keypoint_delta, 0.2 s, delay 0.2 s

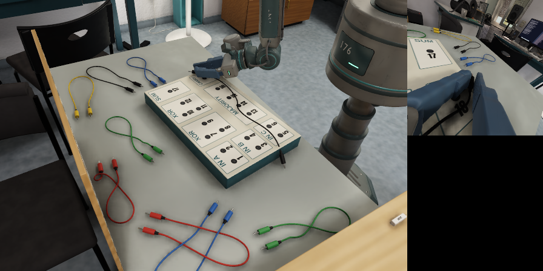R -6 578 929, -91 36 21, 19 -10 98, 10. Base. Camera 1402, 2 70 72, 100 -3 0

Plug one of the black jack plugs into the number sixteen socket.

R500467500501500510498502491
